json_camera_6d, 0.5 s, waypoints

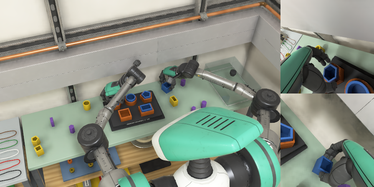R 131 -42 1578, -6 63 77, -61 -64 47, 33, tips 15 22 124, 24 70 125, 6 70 125, -10 40 63, -21 39 57. L -118 29 1479, -2 69 72, 97 17 -15, 51, tips 15 -13 125, 24 -79 126, 6 -79 126, -10 -41 61, -22 -40 55. Base. Camera 1975, 0 -69 -73
{"right": {"position": [0.131, -0.042, 1.578], "rotation": [-0.792, 0.444, -0.419, -0.608, -0.636, 0.475], "gripper": 0.033, "thumb": [0.015, 0.022, 0.124], "index": [0.024, 0.070, 0.125], "middle": [0.006, 0.070, 0.125], "ring": [-0.010, 0.040, 0.063], "little": [-0.021, 0.039, 0.057]}, "left": {"position": [-0.118, 0.029, 1.479], "rotation": [0.227, -0.702, 0.675, 0.974, 0.174, -0.146], "gripper": 0.051, "thumb": [0.015, -0.013, 0.125], "index": [0.024, -0.079, 0.126], "middle": [0.006, -0.079, 0.126], "ring": [-0.010, -0.041, 0.061], "little": [-0.022, -0.040, 0.055]}, "base": [0.000, 0.000, 0.000]}

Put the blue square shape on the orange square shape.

{"right": {"position": [0.130, -0.042, 1.573], "rotation": [-0.792, 0.444, -0.419, -0.608, -0.636, 0.474], "gripper": 0.019, "thumb": [0.017, 0.050, 0.115], "index": [0.022, 0.056, 0.121], "middle": [0.006, 0.055, 0.120], "ring": [-0.010, 0.040, 0.059], "little": [-0.021, 0.040, 0.053]}, "left": {"position": [-0.156, 0.031, 1.448], "rotation": [0.235, -0.702, 0.672, 0.972, 0.175, -0.157], "gripper": 0.051, "thumb": [0.015, -0.013, 0.125], "index": [0.024, -0.079, 0.126], "middle": [0.006, -0.079, 0.126], "ring": [-0.010, -0.040, 0.065], "little": [-0.021, -0.039, 0.059]}, "base": [0.000, 0.000, 0.000]}
